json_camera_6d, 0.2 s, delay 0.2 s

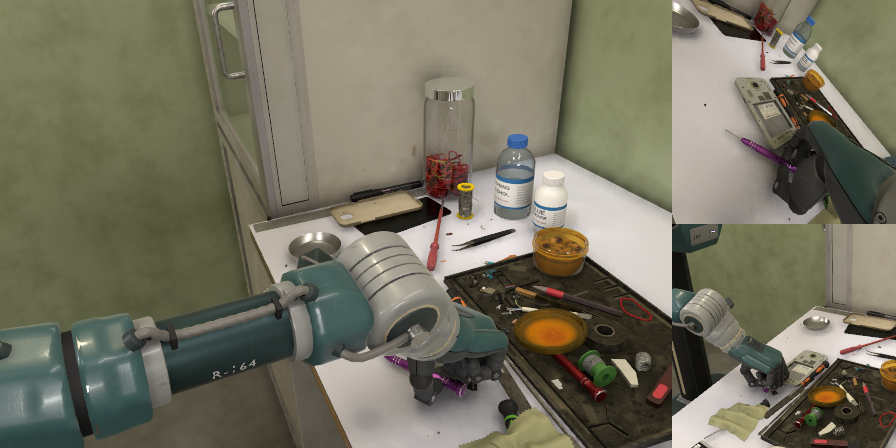R 114 173 598, 8 87 49, 68 -41 61, 0, tips 18 35 105, 19 55 107, 6 43 70, -10 40 62, -21 39 56. Camera 447, -8 -87 -49
{"arm": {"position": [0.114, 0.173, 0.598], "rotation": [-0.733, -0.284, 0.618, 0.676, -0.410, 0.612], "gripper": 0.000, "thumb": [0.018, 0.035, 0.105], "index": [0.019, 0.055, 0.107], "middle": [0.006, 0.043, 0.070], "ring": [-0.010, 0.040, 0.062], "little": [-0.021, 0.039, 0.056]}}

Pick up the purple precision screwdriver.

{"arm": {"position": [0.112, 0.156, 0.588], "rotation": [-0.733, -0.284, 0.619, 0.676, -0.411, 0.612], "gripper": 0.000, "thumb": [0.018, 0.039, 0.104], "index": [0.020, 0.052, 0.105], "middle": [0.006, 0.043, 0.066], "ring": [-0.010, 0.040, 0.059], "little": [-0.021, 0.039, 0.053]}}
